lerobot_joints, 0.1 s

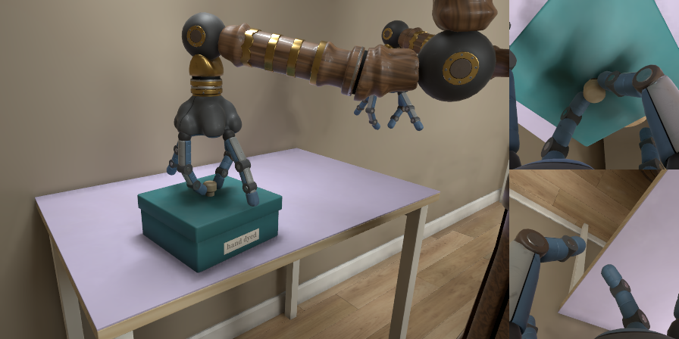R joints 58 1 -57 105 1 -106 -81, 538 -249 149, 0 0 -100, 15 99 0, 36, tips 0 -28 179, 146 0 158, 0 28 179, -146 0 157. L joints 57 -11 -16 112 -3 -102 65, 374 470 116, 0 -1 -100, 29 -96 1, 20, tips 0 20 178, 127 0 173, 0 -20 178, -118 0 177. Torso joints 607. Base. Camera -275 766 374, 81 -50 -30, -52 -85 1
{"right_j1.pos": 57.6, "right_j2.pos": 1.2, "right_j3.pos": -57.3, "right_j4.pos": 105.5, "right_j5.pos": 1.2, "right_j6.pos": -105.8, "right_j7.pos": -81.5, "right_grip.pos": 19, "right_thumb_x.pos": 0.0, "right_thumb_y.pos": -28.0, "right_thumb_z.pos": 178.8, "right_index_x.pos": 146.1, "right_index_y.pos": 0.0, "right_index_z.pos": 157.5, "right_middle_x.pos": -0.4, "right_middle_y.pos": 28.0, "right_middle_z.pos": 179.1, "right_ring_x.pos": -145.6, "right_ring_y.pos": 0.0, "right_ring_z.pos": 157.5, "left_j1.pos": 57.4, "left_j2.pos": -11.1, "left_j3.pos": -16.0, "left_j4.pos": 112.2, "left_j5.pos": -2.7, "left_j6.pos": -101.5, "left_j7.pos": 64.8, "left_grip.pos": 10, "left_thumb_x.pos": 0.0, "left_thumb_y.pos": 19.8, "left_thumb_z.pos": 178.0, "left_index_x.pos": 126.7, "left_index_y.pos": 0.0, "left_index_z.pos": 172.6, "left_middle_x.pos": 0.2, "left_middle_y.pos": -20.3, "left_middle_z.pos": 178.0, "left_ring_x.pos": -117.6, "left_ring_y.pos": 0.0, "left_ring_z.pos": 176.7, "t1.pos": 606.7, "forward.pos": 0.0, "left.pos": 0.0, "turn_left.pos": 0.0}

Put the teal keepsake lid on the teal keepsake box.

{"right_j1.pos": 57.6, "right_j2.pos": 1.2, "right_j3.pos": -57.3, "right_j4.pos": 105.5, "right_j5.pos": 1.1, "right_j6.pos": -105.8, "right_j7.pos": -81.5, "right_grip.pos": 18, "right_thumb_x.pos": 0.0, "right_thumb_y.pos": -27.8, "right_thumb_z.pos": 178.7, "right_index_x.pos": 145.6, "right_index_y.pos": 0.0, "right_index_z.pos": 157.1, "right_middle_x.pos": -0.4, "right_middle_y.pos": 27.9, "right_middle_z.pos": 179.1, "right_ring_x.pos": -145.7, "right_ring_y.pos": 0.0, "right_ring_z.pos": 157.4, "left_j1.pos": 57.4, "left_j2.pos": -11.1, "left_j3.pos": -15.9, "left_j4.pos": 111.5, "left_j5.pos": -2.7, "left_j6.pos": -100.8, "left_j7.pos": 64.8, "left_grip.pos": 3, "left_thumb_x.pos": 0.0, "left_thumb_y.pos": -0.8, "left_thumb_z.pos": 165.6, "left_index_x.pos": 129.1, "left_index_y.pos": 0.0, "left_index_z.pos": 170.8, "left_middle_x.pos": 0.1, "left_middle_y.pos": 10.3, "left_middle_z.pos": 157.5, "left_ring_x.pos": -117.2, "left_ring_y.pos": 0.0, "left_ring_z.pos": 176.9, "t1.pos": 606.7, "forward.pos": 0.0, "left.pos": 0.0, "turn_left.pos": 0.0}
